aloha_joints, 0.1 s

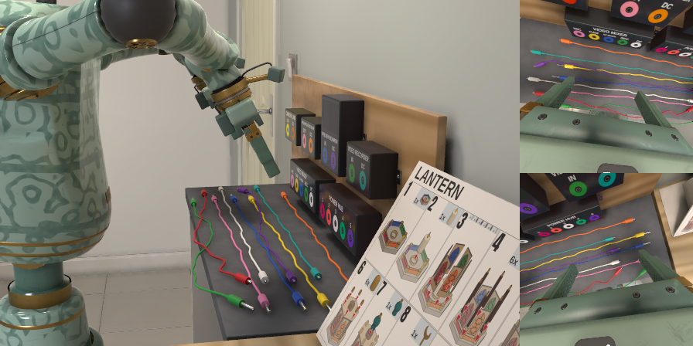R joints 118 51 -115 130 -135 84 -121, 455 -200 217, 45 0 -89, 0 -100 0, 110. L joints 107 54 -101 136 -142 97 -125, 424 201 215, 44 0 -90, 0 -100 0, 110. Torso joints 374. Base. Camera 322 -1305 442, 11 97 -21, 99 -11 0
[1.863, 0.949, -1.755, 2.375, -2.482, 1.693, -2.183, 1.00, 2.068, 0.883, -2.000, 2.265, -2.348, 1.464, -2.115, 1.00, 0.374, 0.000, 0.000, 0.000]

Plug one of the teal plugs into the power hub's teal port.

[1.866, 0.941, -1.755, 2.378, -2.484, 1.701, -2.177, 1.00, 2.069, 0.894, -2.001, 2.271, -2.351, 1.462, -2.116, 1.00, 0.374, 0.011, 0.020, 0.052]
